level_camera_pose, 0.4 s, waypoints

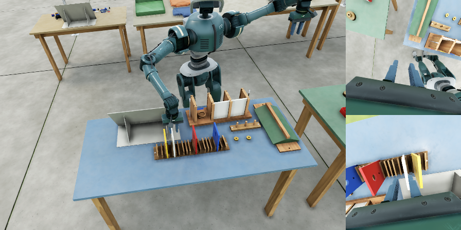R -51 1003 910, 1 100 0, -99 1 -16, 26. L 698 674 1369, 1 100 0, -99 1 -17, 30. Base. Camera 1203, -4 69 72, 100 5 0
R487751477501600500401501484026 L674668592501600500401501483030 B500500500

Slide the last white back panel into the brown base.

R486770476500600500401500487026
